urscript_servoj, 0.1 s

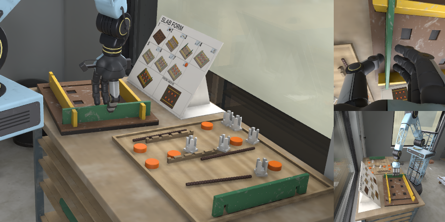R joints -7 40 8 117 2 18 -54, 631 167 880, 6 12 -99, 42 90 13, 25, tips 0 -27 175, 30 22 178, 0 22 178, -30 22 177. Torso joints 570. Camera -492 -1059 1556, 70 60 -39, 67 -74 6
servoj([-0.1174, 0.7046, 0.1449, 2.0504, 0.0365, 0.3081, -0.9424])
rq_move(212)
set_thumb([0.000, -0.027, 0.175])
set_index([0.030, 0.022, 0.178])
set_middle([0.000, 0.022, 0.178])
set_ring([-0.030, 0.022, 0.177])
set_torso([0.570])

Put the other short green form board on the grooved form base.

servoj([-0.0851, 0.6423, 0.1593, 2.0681, 0.0327, 0.3565, -0.9575])
rq_move(210)
set_index([0.030, 0.023, 0.178])
set_middle([0.000, 0.023, 0.178])
set_ring([-0.030, 0.023, 0.177])
